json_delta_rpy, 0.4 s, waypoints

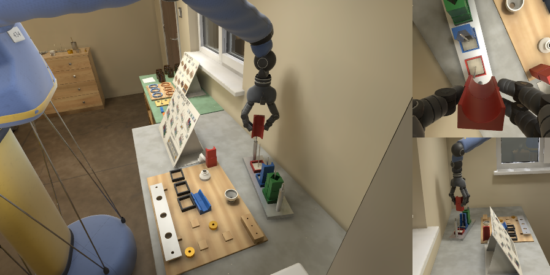R 932 -304 987, -1 -1 -100, -86 52 0, 43, tips 0 -33 176, 15 32 178, -15 32 178. Base. Camera 462 -1011 1471, 27 79 -54, 94 -34 -4

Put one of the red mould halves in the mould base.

{"arm": {"position": {"x": 19.3, "y": 8.0, "z": -56.9}, "rotation": {"roll": -0.2, "pitch": -0.2, "yaw": 17.0}, "grip": 0.18, "thumb": {"thumb_x": 0.0, "thumb_y": 13.1, "thumb_z": -3.3}, "index": {"index_x": 0.0, "index_y": -9.5, "index_z": -2.1}, "middle": {"middle_x": 0.0, "middle_y": -11.5, "middle_z": -2.2}}}
